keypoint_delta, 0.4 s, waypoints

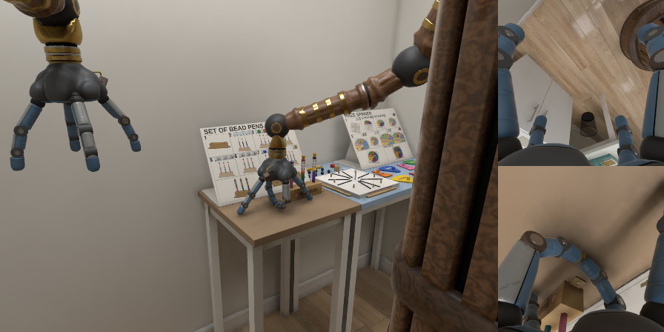R 88 420 915, 0 100 0, -39 0 92, 6, tips 0 -12 162, 138 0 165, 0 13 162, -136 0 166. L -359 135 587, 0 100 0, 79 0 62, 195, tips 0 110 179, 110 0 179, 0 -110 179, -110 0 179. Base. Camera 1225, -1 28 96, 100 2 0

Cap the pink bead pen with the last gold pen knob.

R499470500498501506503501495t500502498i494500504m500496498r509500506 L500500500 B500500500
